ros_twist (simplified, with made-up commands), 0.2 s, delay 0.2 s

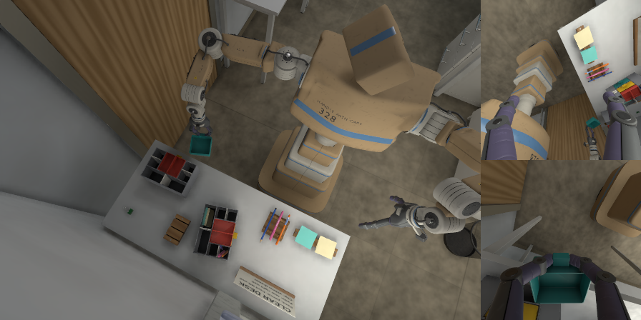R 288 -544 62, 13 5 -99, -34 94 0, 18, tips 0 -18 144, 0 17 146. L 370 211 384, -9 -27 -96, 90 -43 3, 126, tips 0 75 146, 0 -74 147. Base. Camera 680 -141 1316, -27 -14 -95, -45 89 0

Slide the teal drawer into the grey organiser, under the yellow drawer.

right_twist: {linear: {x: 0.087, y: -0.039, z: -0.031}, angular: {x: -0.02, y: 0.10, z: -0.31}}
right_gripper: {position: 0.004}
right_thumb: {thumb_x: 0.000, thumb_y: 0.000, thumb_z: 0.000}
right_index: {index_x: 0.000, index_y: 0.000, index_z: 0.000}
left_twist: {linear: {x: 0.003, y: 0.000, z: -0.001}, angular: {x: 0.00, y: 0.00, z: 0.00}}
left_gripper: {position: 0.126}
left_thumb: {thumb_x: 0.000, thumb_y: 0.000, thumb_z: 0.000}
left_index: {index_x: 0.000, index_y: 0.000, index_z: 0.000}
cmd_vel: {linear: {x: 0.000, y: 0.000}, angular: {z: 0.00}}
